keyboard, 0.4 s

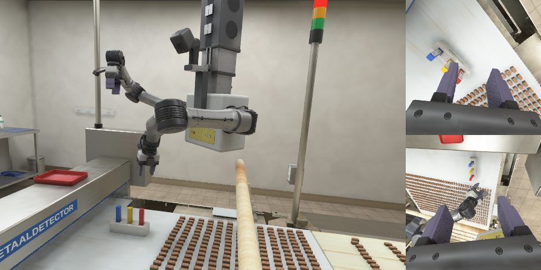R -457 -25 1137, 6 95 -30, -3 30 95, 70. L -256 361 1024, -18 97 15, 87 9 48, 46. Base. Camera 1515, 1 16 99, 100 -6 0

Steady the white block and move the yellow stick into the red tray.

B 18 16 -3.2
